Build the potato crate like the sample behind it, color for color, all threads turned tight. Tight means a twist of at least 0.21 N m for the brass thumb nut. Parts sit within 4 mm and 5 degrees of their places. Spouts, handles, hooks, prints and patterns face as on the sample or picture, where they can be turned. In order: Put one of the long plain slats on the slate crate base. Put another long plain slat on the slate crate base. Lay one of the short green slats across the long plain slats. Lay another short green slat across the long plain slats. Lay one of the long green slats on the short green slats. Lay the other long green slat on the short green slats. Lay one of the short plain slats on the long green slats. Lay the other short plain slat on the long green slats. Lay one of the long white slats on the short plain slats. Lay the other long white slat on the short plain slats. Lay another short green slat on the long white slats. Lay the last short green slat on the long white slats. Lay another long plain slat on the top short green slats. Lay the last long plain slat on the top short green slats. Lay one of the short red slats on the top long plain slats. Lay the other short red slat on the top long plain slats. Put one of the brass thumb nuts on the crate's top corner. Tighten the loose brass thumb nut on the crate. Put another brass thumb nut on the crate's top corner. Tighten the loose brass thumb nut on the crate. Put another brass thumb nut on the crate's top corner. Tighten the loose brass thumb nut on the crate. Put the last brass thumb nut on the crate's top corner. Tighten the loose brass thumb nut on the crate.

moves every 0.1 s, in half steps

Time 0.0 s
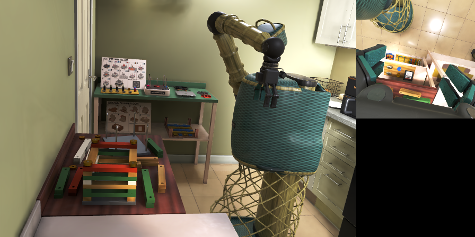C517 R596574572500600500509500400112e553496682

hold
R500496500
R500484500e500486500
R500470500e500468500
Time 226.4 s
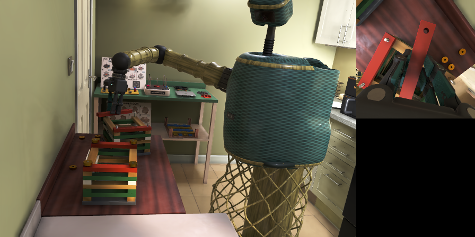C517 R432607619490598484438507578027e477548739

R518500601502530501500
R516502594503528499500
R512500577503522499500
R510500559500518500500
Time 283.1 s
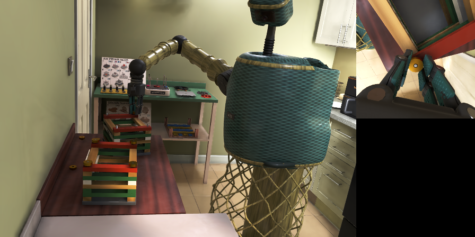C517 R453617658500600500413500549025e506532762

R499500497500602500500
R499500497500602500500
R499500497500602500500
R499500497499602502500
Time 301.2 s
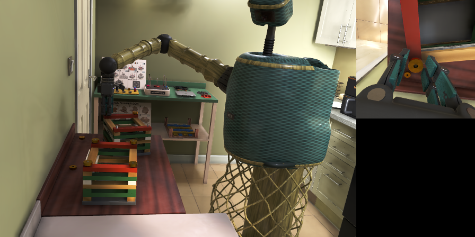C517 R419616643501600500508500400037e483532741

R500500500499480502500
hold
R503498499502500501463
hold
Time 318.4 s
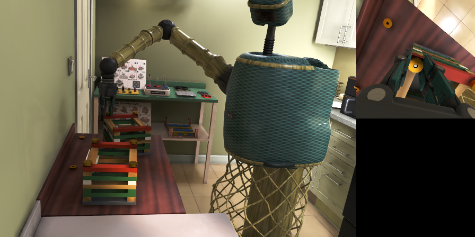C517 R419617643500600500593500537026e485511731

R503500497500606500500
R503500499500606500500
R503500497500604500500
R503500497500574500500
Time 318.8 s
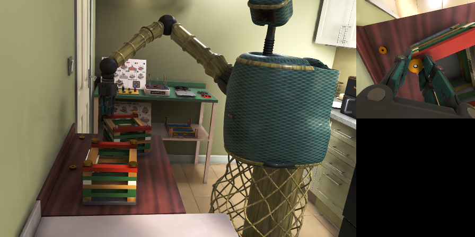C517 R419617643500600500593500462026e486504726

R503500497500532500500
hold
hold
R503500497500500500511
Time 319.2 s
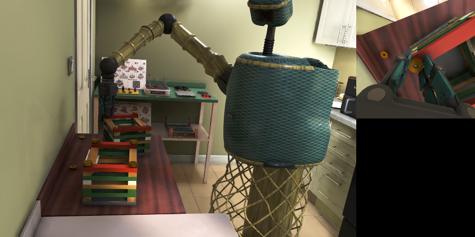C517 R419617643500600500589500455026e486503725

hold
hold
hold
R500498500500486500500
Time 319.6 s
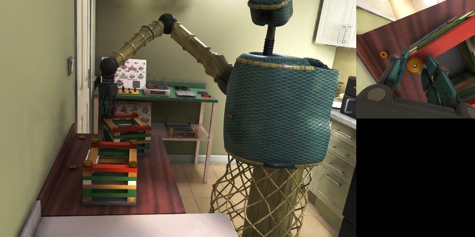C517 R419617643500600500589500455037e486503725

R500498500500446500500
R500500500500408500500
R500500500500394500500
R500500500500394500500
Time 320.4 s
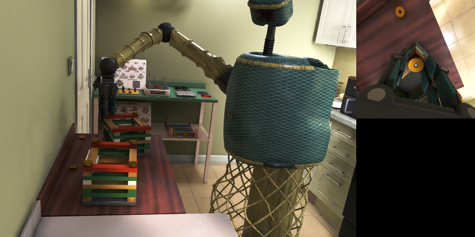C517 R419617643500600500554500584037e484515733

R500500500500398500500
R501498498499398502500
R503500499500398500500
R503498499500398500500
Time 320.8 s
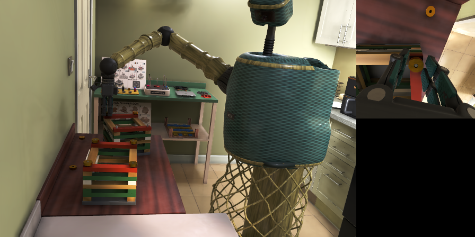C517 R419617643500600500479500598037e484520736

R501498498500400500500
R500500500500400500500
R500500500500398500500
R501498498500398500500
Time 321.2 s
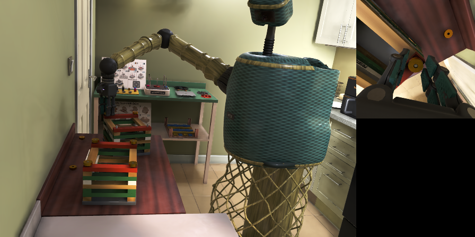C517 R419617643500600500417500556037e484524738

R501500498500398500500
R501500498500400500500
R500500500500400500500
R503498499500398500500
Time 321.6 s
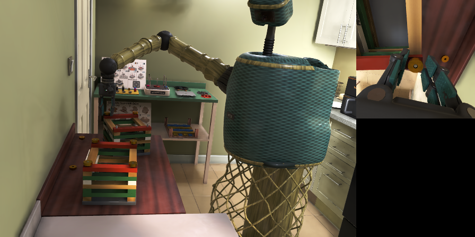C517 R419617643500600500402500482037e483527739

R503500499500398500500
R501500498500398500500e499520508
R501498498500400500500
R500500500500398500500
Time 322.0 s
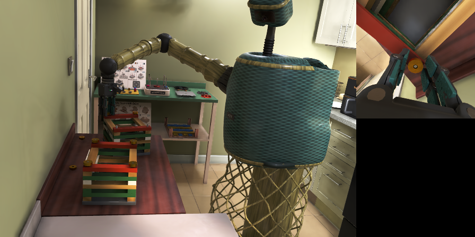C517 R419617643500600500443500418037e483531741

R500498500500398500500
R501498498500400500500
R501498498499408502500
R502500501500446500500
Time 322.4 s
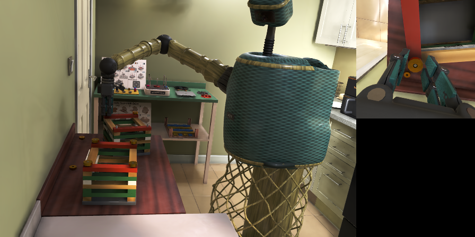C517 R419617643500600500509500400037e483533741

R502500501500482500500
hold
R501500496500500500463
hold
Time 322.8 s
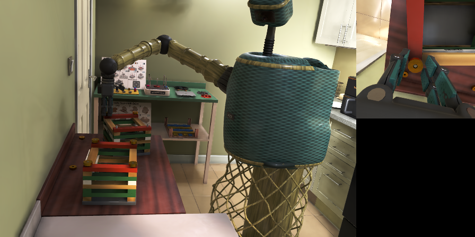C517 R419617643500600500512500401031e483533741

hold
hold
R501498498500510500500
R501498498500548500500
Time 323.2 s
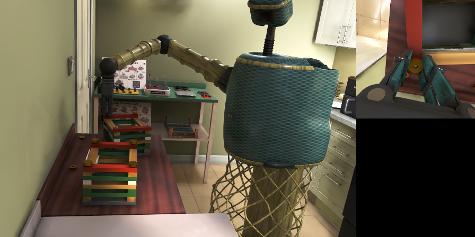C517 R419617643500600500504500400026e483533741

R503498499500584500500
R503498499500600500500
R503498499500602500500
R503498499500602500500e501494498
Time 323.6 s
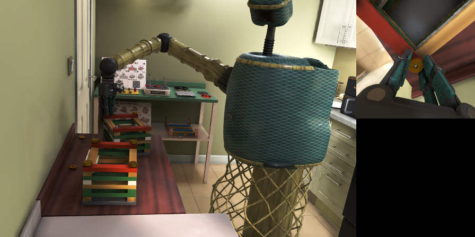C517 R419617643500600500435500424026e483530740

R503498499500602500500
R503498499500602500500
R503498499500600500500
R503498499500600500500
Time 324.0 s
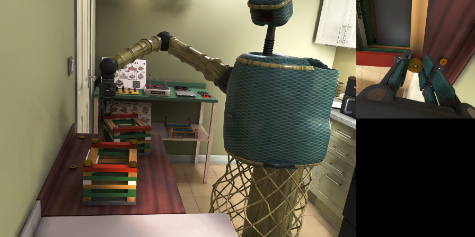C517 R419617643500600500400500491026e483528740

R503498499500602500500
R503498499500602500500
R503498499500602500500
R503498499500602500500
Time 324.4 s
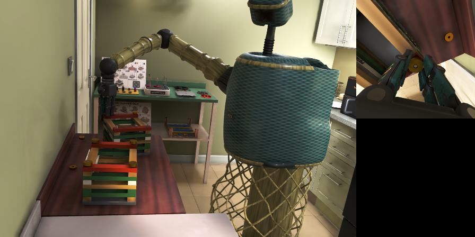C517 R419617643500600500423500564026e484524738

R503498499500602500500e501490496
R503498499500602500500
R503498499500602500500
R503498499500600500500
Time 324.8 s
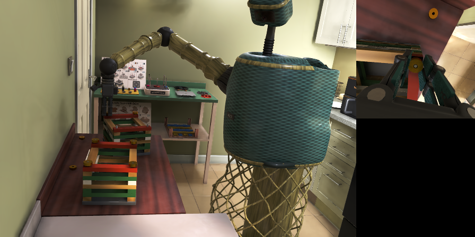C517 R419617643500600500489500599026e484521736

R503498499500602500500
R503500499500602500500
R503500499500602500500
R503500499500602500500
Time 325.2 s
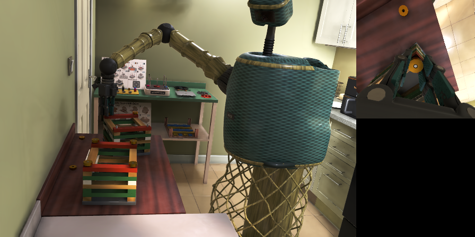C517 R419618643500600500562500579026e484516734

R503500499500602500500
R503500499500602500500e503476486
R503500499500604500500
R503500499500606500500
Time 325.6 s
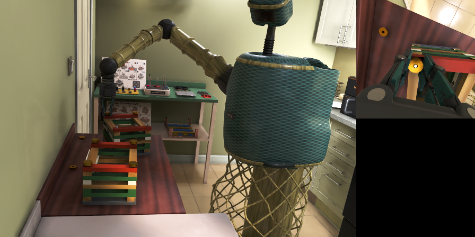C517 R419618643500600500599500512026e485510730

R503500497500606500500
R503500497500600500500
R503500499500562500500
hold
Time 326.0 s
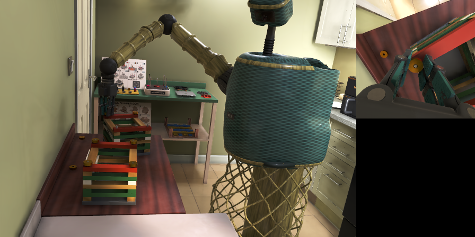C517 R419618643500600500590500456026e486504726

hold
hold
R503500497500500500511
hold
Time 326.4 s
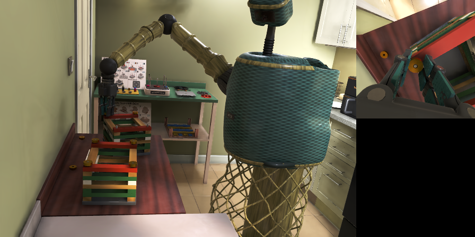C517 R419618643500600500589500455032e486503725

hold
hold
R500498500500474500500
R500498500500432500500e495530524
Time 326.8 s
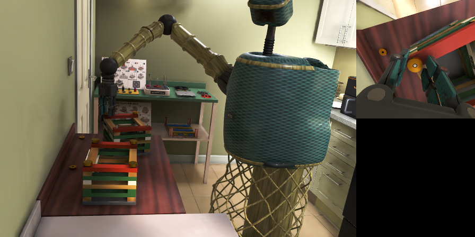C517 R419617643500600500593500462037e486504726

R500500500500404500500
R500500500500394500500
R501500498500394500500
R501498498500396500500
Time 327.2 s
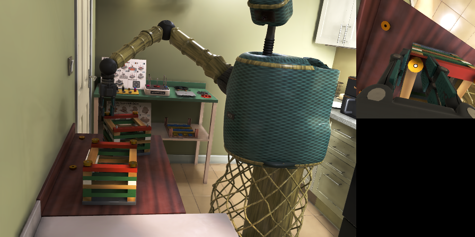C517 R419618643500600500589500546037e485512731

R500498500500400500500
R500500500500398500500
R503500499500398500500
R501498498499400502500
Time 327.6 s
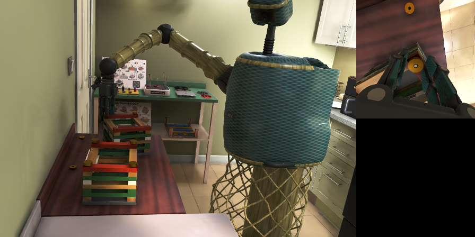C517 R419617643500600500531500595037e484517734

R501498498499400502500e499528515
R503500499500398500500
R500500500500398500500
R500500500500398500500
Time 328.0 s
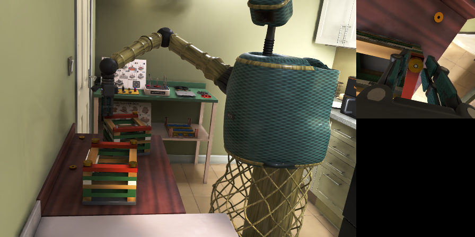C517 R419618643500600500456500590037e484522737

R503500499500400500500
R501498498500400500500
R501500498500398500500
R501500498500398500500
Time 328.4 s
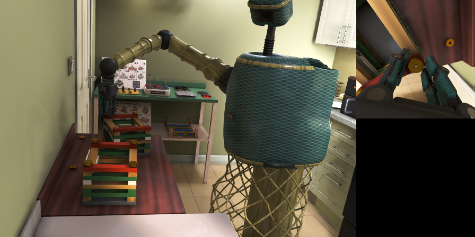C517 R419618643500600500406500533037e483526739

R500498500499400502500
R500498500499398502500
R503500499500398500500
R503500499502400501500
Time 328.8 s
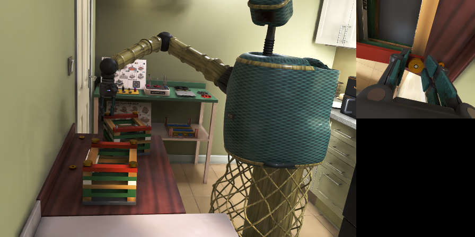C517 R419618643500600500409500458037e483529740

R501498498502398501500
R501498498500398500500e498518506
R501500498500400500500
R500500500500400500500
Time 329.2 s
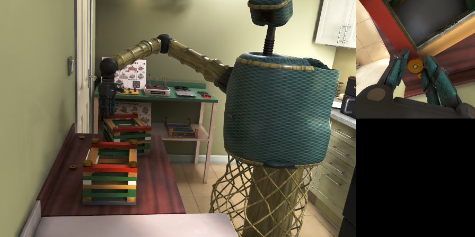C517 R419618643500600500465500406037e483532741

R500500500500398500500
R503500499500418500500
R503498499500458500500
R501498498
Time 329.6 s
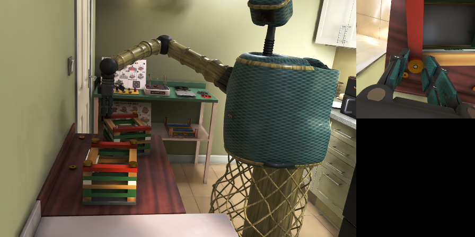C517 R419618643500600500512500401037e483534742

hold
R501500498500500500463
hold
hold
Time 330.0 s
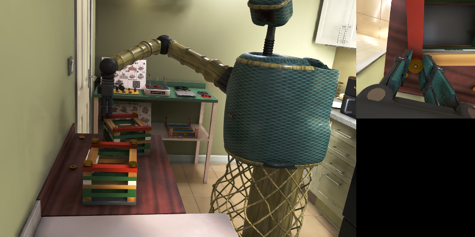C517 R419618643500600500512500401025e483534742

hold
hold
hold
R501498498500520500500
R501498498500562500500
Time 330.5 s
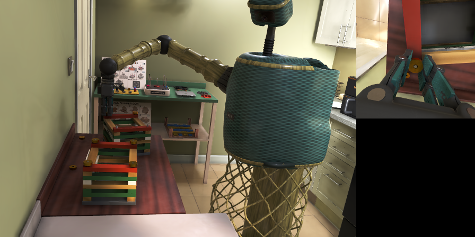C517 R419618643500600500499500400025e483533741

R501498498500592500500
R501498498500602500500
R501498498500604500500
R503498499500604500500e501494498
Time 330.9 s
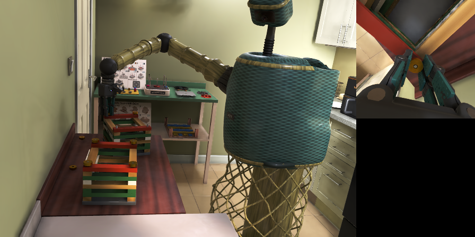C517 R419618643500600500429500429025e483531741

R503498499500604500500
R503498499500604500500
R503498499501602498500
R503498499501604498500
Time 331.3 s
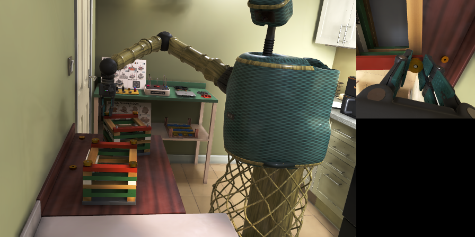C517 R419618643500600500400500499025e483528740

R503498499500604500500
R503498499500606500500
R503498499500604500500
R503498499500604500500e501488496
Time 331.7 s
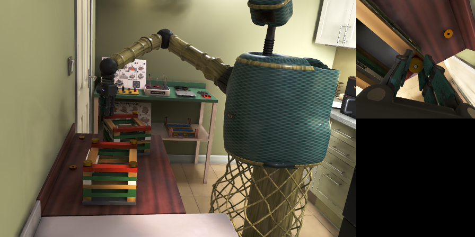C517 R419618643500600500423500564025e484524738

R503498499500604500500
R503498499500606500500
R503498499500606500500
R503498499500606500500
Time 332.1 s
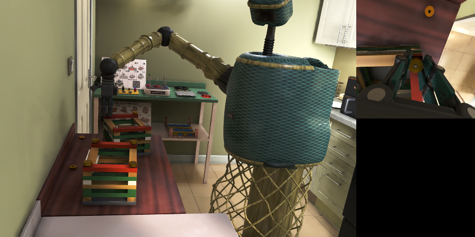C517 R419618643500600500501500600025e484521736

R503498499500600500500
R503498499500588500500
R503498499500574500500
R503498499500562500500
